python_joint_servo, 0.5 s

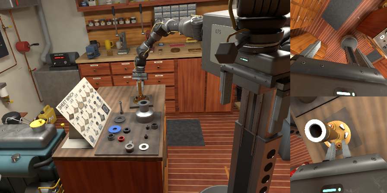R joints 78 87 -135 67 -23 38 -148, 279 -713 94, 22 30 -93, 80 -59 0, 20. L joints -23 143 28 100 -73 45 131, 466 428 543, 0 0 -100, 0 -100 0, 110. Torso joints 935. Base. Camera 772 694 771, -31 -84 -44, -92 39 -9
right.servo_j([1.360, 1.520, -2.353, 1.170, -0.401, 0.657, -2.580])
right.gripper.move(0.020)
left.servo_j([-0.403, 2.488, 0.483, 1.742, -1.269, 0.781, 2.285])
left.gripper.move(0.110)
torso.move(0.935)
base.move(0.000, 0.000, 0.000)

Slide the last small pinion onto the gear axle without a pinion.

right.servo_j([1.343, 1.512, -2.356, 1.168, -0.375, 0.657, -2.562])
right.gripper.move(0.013)
